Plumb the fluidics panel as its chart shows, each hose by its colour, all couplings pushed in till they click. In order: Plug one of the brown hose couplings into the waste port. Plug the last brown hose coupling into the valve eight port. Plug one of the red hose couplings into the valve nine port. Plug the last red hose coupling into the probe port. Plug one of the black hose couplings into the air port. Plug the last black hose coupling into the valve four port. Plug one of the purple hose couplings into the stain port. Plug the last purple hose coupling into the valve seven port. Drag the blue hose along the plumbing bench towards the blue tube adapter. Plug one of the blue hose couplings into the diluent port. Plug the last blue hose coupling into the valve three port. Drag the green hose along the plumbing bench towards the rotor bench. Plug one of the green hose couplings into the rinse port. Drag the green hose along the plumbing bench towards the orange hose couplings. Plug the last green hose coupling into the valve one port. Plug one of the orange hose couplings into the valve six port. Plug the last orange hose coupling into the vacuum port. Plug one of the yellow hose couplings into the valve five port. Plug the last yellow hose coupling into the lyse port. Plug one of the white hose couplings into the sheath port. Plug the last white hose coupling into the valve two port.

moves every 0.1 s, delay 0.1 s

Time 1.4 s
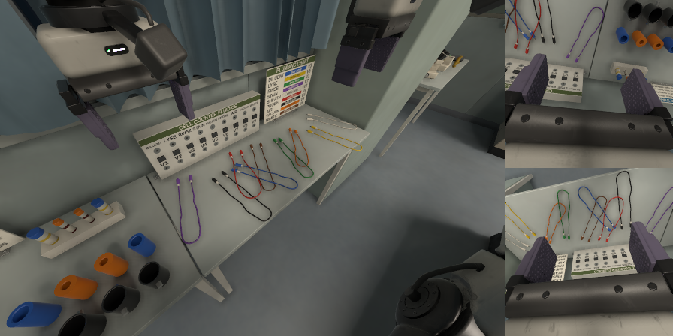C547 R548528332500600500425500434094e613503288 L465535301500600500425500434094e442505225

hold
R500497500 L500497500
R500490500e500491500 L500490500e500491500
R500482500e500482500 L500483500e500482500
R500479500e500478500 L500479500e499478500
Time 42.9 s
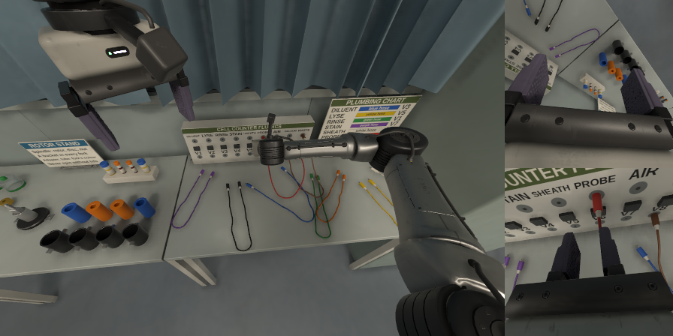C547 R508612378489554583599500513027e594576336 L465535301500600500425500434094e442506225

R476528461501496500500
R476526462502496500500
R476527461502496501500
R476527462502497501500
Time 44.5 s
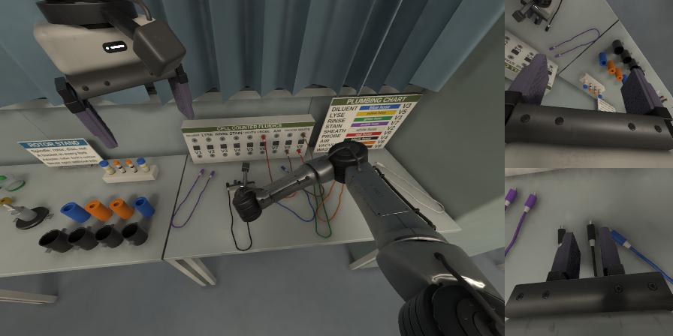C547 R487639357481550585598500522027e571590338 L465534301500600500425500434094e442505225

R497517515e495503499
R499515510
R499513507
R499509503
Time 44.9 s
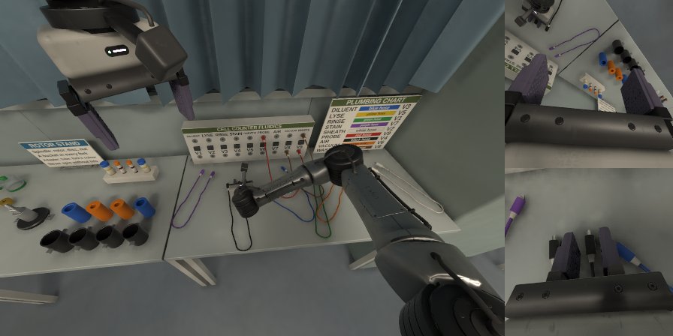C547 R486647362481550585598500522027e569593338 L465535301500600500425500434094e442506225

hold
hold
R500501500500500500473
hold
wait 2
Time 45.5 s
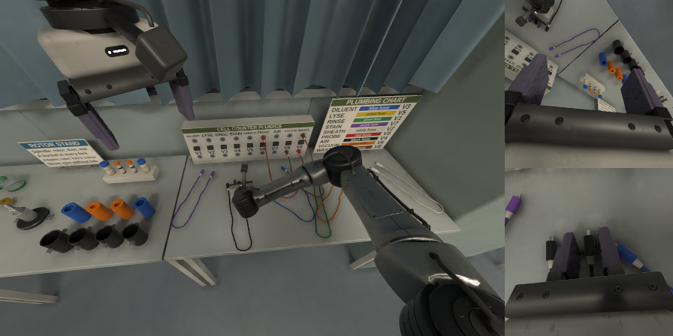C547 R486647362481550585598500522022e569593338 L465535301500600500425500434094e442505225

hold
hold
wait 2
R500494499
R502482498
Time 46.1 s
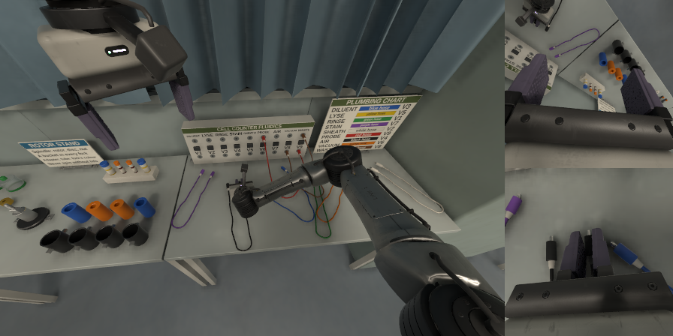C547 R486647362481550585598500522012e569593338 L465535301500600500425500434094e442506225

R507469502500501500500
R516461509500502500500
R524459515500502500500
R528459519500502500500
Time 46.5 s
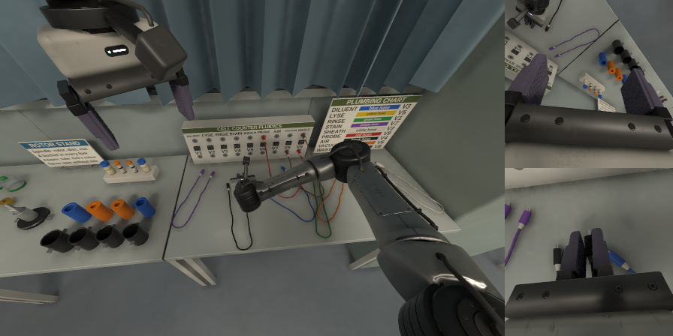C547 R491634364482550585598500520012e578585338 L465535301500600500425500434094e442505225

R529459520500503500500
R529459520500503500500
R530461521500503500500
R533465523500503500500e531482491 Le500501500
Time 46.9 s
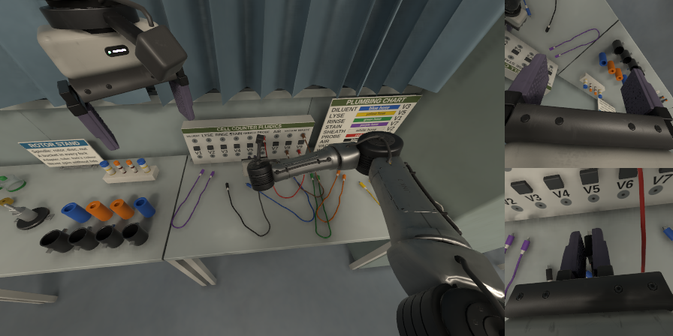C547 R503616373485550585599500517012e592577336 L465535301500600500425500434094e442505225

R536475525501503500500e533487489
R540488527501503500500e534494487
R540502528
R535513528500502500500
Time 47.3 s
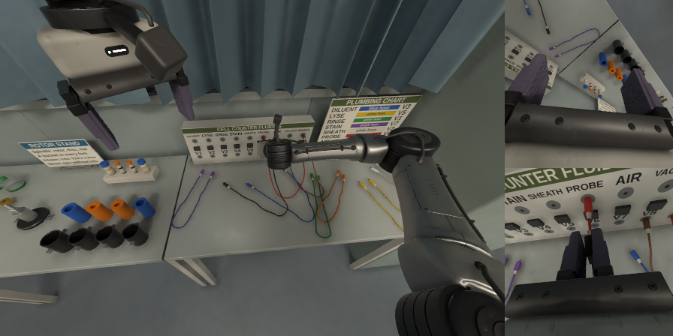C547 R519607384489549586599500512012e606574331 L465535301500600500425500434094e442506225

R525515526500502500500
R512510523
R504504517
hold
